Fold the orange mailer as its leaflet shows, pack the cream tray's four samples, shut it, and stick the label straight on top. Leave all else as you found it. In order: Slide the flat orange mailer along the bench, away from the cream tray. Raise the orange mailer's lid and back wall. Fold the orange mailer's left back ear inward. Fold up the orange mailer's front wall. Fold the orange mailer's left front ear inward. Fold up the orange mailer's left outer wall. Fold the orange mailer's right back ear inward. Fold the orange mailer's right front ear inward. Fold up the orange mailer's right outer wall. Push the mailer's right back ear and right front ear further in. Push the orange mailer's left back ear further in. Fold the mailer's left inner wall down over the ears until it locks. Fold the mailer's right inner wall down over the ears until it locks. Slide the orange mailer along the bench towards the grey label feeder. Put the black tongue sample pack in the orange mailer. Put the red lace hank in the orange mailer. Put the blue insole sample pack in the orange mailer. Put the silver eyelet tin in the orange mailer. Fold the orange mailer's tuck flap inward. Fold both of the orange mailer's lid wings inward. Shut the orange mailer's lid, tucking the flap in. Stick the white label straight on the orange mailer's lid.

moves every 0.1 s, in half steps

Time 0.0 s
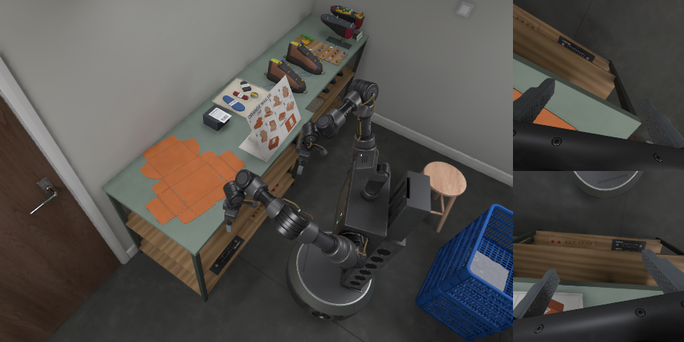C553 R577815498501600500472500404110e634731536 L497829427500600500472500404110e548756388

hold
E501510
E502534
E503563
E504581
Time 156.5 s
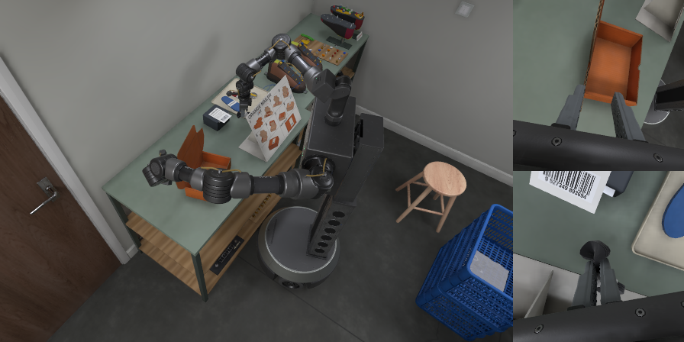C553 R502839602497600498493502600007e550744634 L434801468523576561596491475036e485733407

R470484419493462508500e463484471
R467488415494458510500
R470490417494458510500
R470490417492460510500
R470490417492460508500
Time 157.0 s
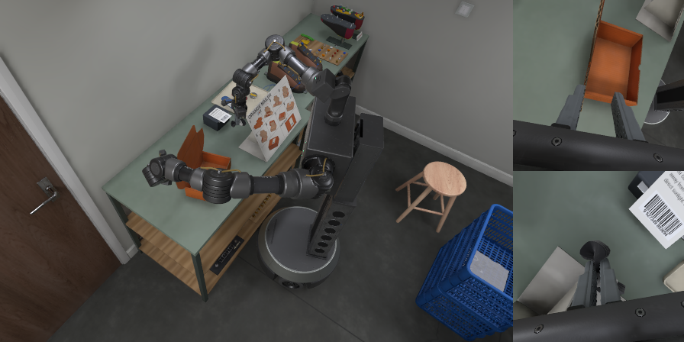C553 R494836581491599490459505591007e541742627 L434801468523576561596491475036e485733407

R469490413492460508500
R468488409494460510500
R467490405494460510500e454496451
R466488399494460510500e453490445
R462488392492460508500
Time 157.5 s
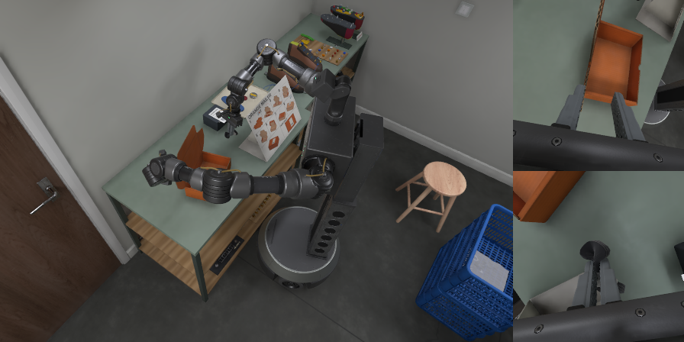C553 R486833557489598482430506571007e530741616 L434801468523576561596491475036e485733407

R461488388492462508500
R458490384493464508500
R458492384496466509500
R458492382495470507500
R460494384495474505500
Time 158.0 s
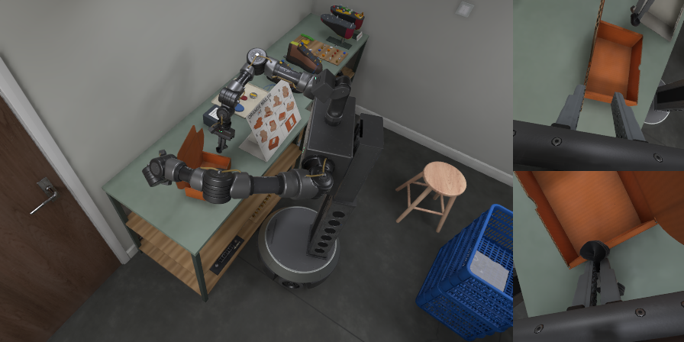C553 R477831532490596474413504549007e517741596 L434801468523576561596491475036e485733407

R460494382495476505500
R460494384495478507500
R458494384495478507500
R459498388495480505500
R467516403497482505500
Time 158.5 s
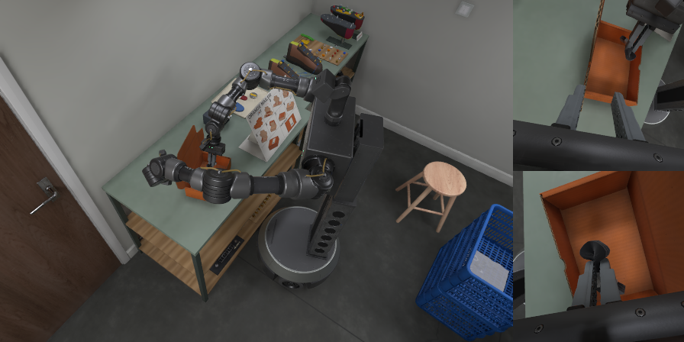C553 R465830500492594468404501530007e509744570 L434801468523576561596491475036e485733407

R476540425497486505500
R484562456498492502500
R493574485
R497576497
R499570494
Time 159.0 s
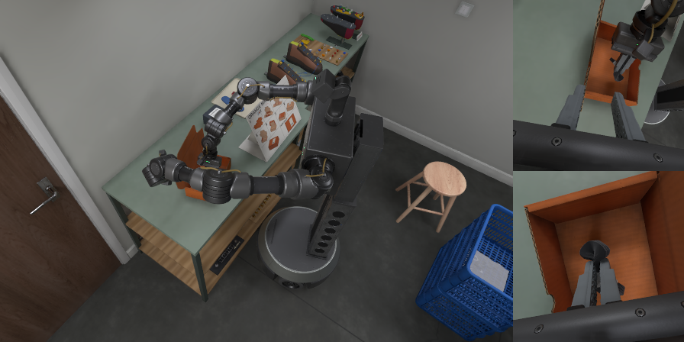C553 R462846492492594467403500525007e508755557 L434801468523576561596491475036e485733407

R498560482
R495550477
R495542477
R496536480
R497524488
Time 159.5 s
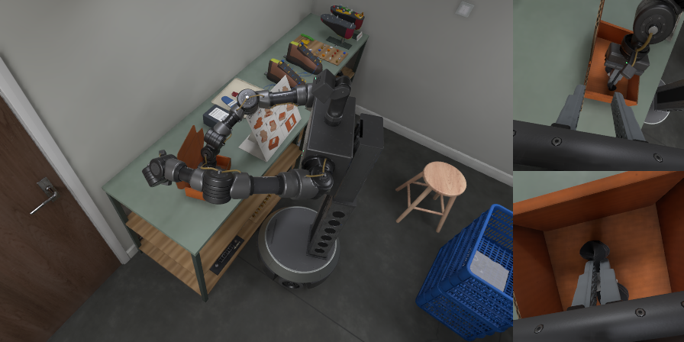C553 R461858487492594467403500525007e508764549 L434801467523576561596491475036e485733407

hold
hold
hold
hold
R500502498500500500515
R500502500500500500537
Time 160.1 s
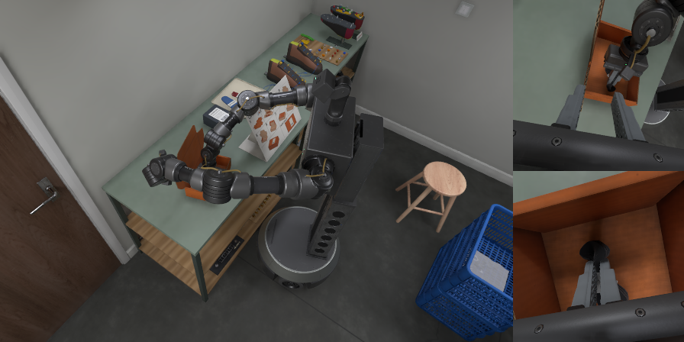C553 R461858486492594467403500525009e509765548 L434801468523576561596491475036e485733407

R500504500
hold
hold
hold
hold
R500498500500500500516
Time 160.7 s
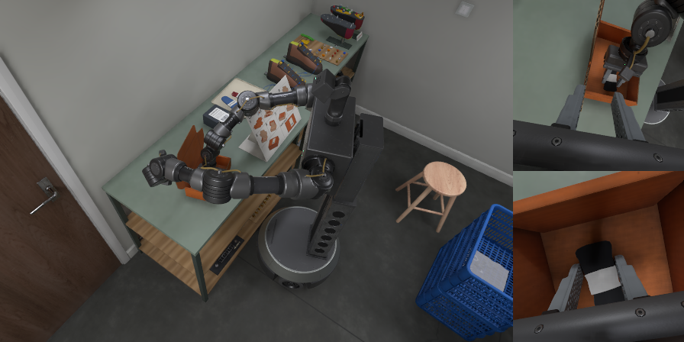C553 R461859486492594467403500525044e509766548 L434801468523576561596491475036e485733407

hold
R500492500
R502468500
R500438502
R501412504
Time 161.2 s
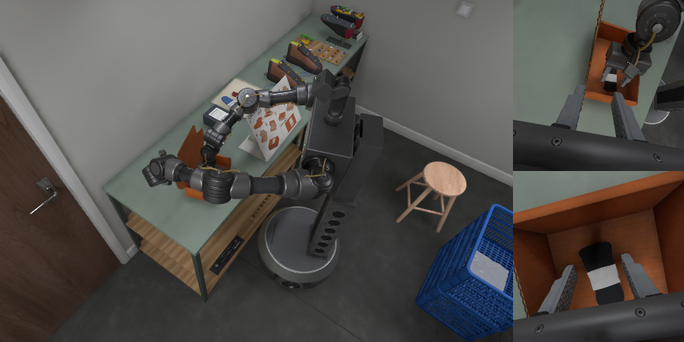C553 R461855486492594467403500525060e508761549 L434801468523576561596490475036e485733407

R503402512500504500492
R509414541502512498500
R514434575501520496500e503440581
R518462602503528493500e508458603
R521482614503532493500
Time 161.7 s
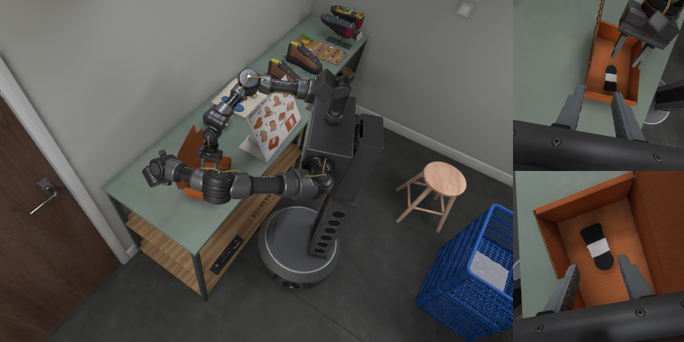C553 R463835496490594469406501534052e508746565 L434801467523576561596491475036e485733407

R524492618502532491500
R521492616502532491500
R522492618505534493500
R524494618505534493500
R524492618503534493500
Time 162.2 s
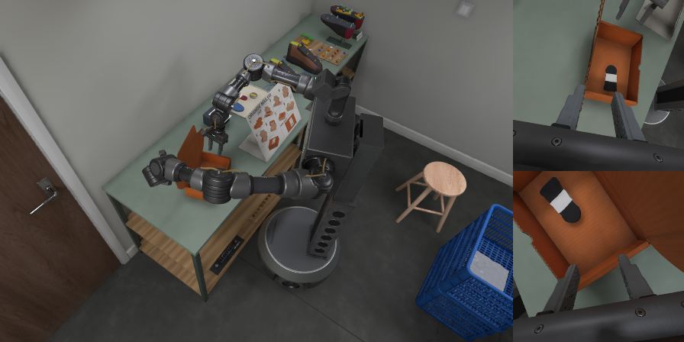C553 R469832528487596475422505562052e515744590 L434801467523576561596490475036e485733407

R524494618502534491500
R522494620502534491500
R522494618505534493500
R524496618505534493500e548488571
R524498618505532493500e546490562
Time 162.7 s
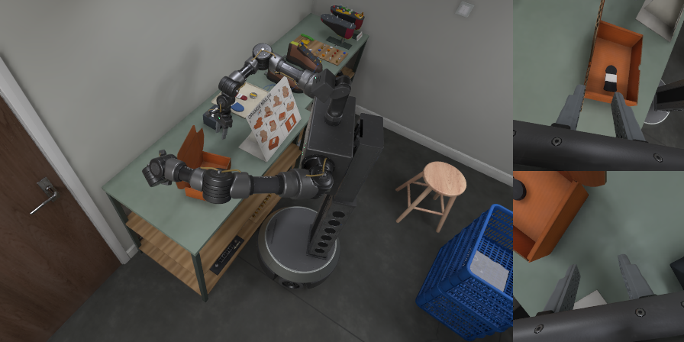C553 R474831558487597481444508582052e526743611 L434801468523576561596490475036e485733407

R524502618503532493500e550494563
R524504618503532493500
R523508616503532493500
R521510616505532493500
R522512618505534493500
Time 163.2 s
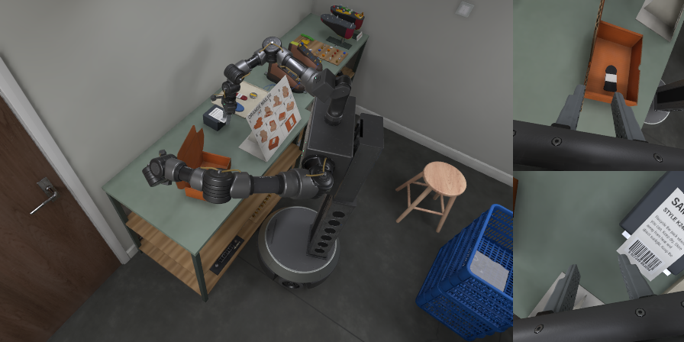C553 R480832587488598487469508595052e538743625 L434801468523576561596491475036e485733407

R523514616505534493500
R523518616503534493500
R523520616503532493500
R524520618503534493500
R523520616505534493500e522506516
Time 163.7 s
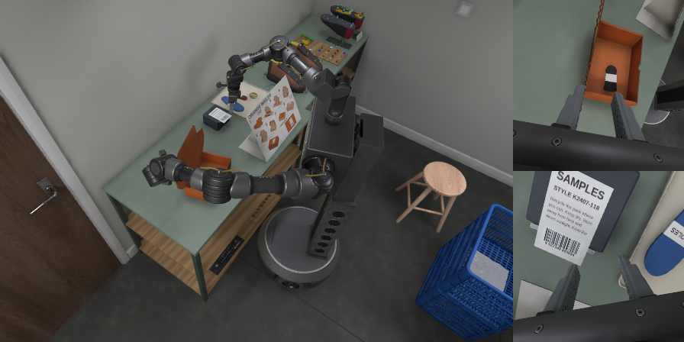C553 R486837616491599492498507600052e548746633 L434801468523576561596491475036e485733407

R523520614505534493500
R521520614505532493500
R523522614505532493500
R523522616505534493500
R523522614503534493500
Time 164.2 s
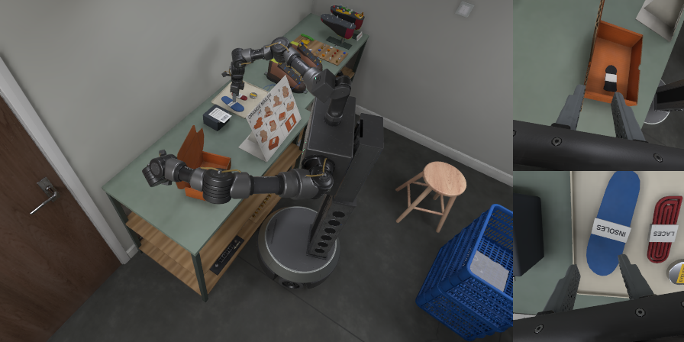C553 R491842645496600497527504596052e550749635 L434801468523576561596491475036e485733407

R522520610503532493500
R518516590503524495500
R511512567503518497500
R507508543503512497500
R504504528503508497500
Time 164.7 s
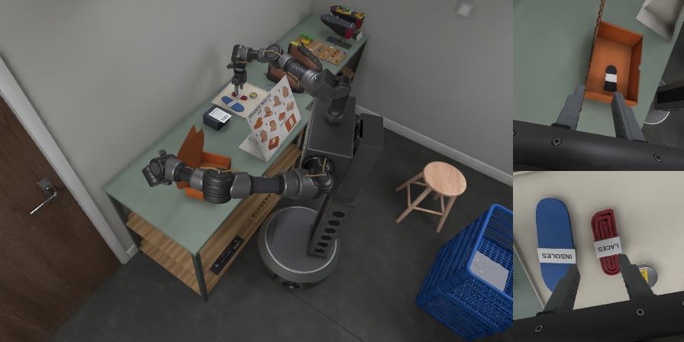C553 R495846664499600499545501589052e543757630 L434801468523576561596491475036e485733407

R501502512502504500500
R501500504
hold
hold
hold
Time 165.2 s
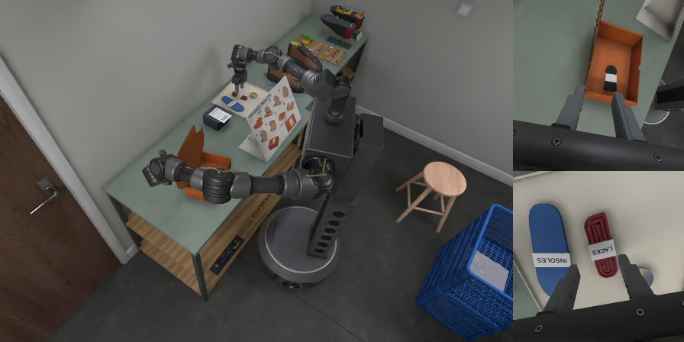C553 R496846667500600500547500588052e542757629 L434801468523576561596491475036e485733407

R499522504500498500504
R500544510500496500500
R502556510
R501550506500498500500
R500542502
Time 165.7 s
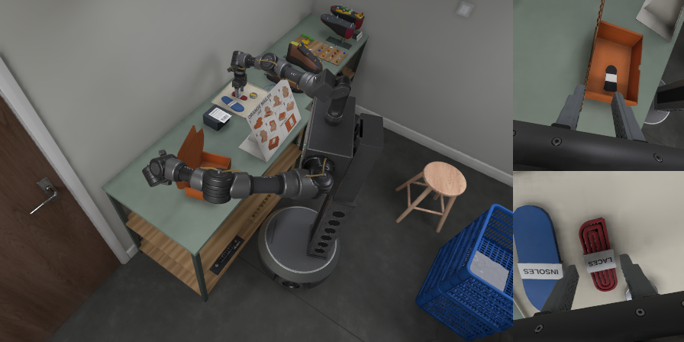C553 R496855668500600500545500589056e538766625 L434801468523576561596490475036e485733407

R500534502
R500520500
hold
hold
hold
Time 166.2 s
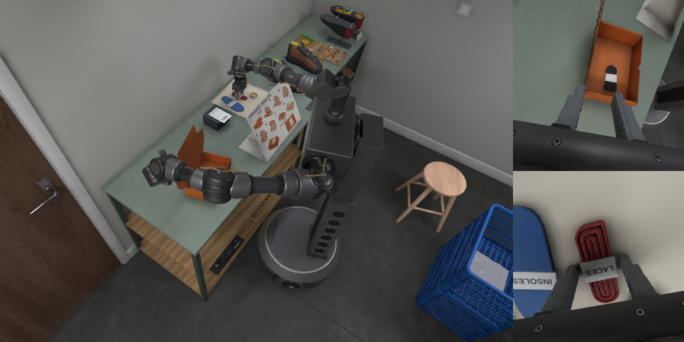C553 R496860669500600500545500589056e537770623 L434801468523576561596491475036e485733407

R500500500500500500496
hold
R500500500500500500496
hold
R500500500500500500496
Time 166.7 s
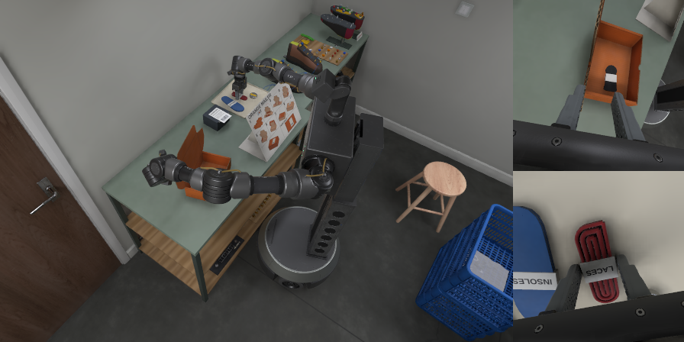C553 R496860669500600500545500589048e537771623 L434801468523576561596491475036e485733407

hold
R500500500500500500496
hold
R500500500500500500496
hold
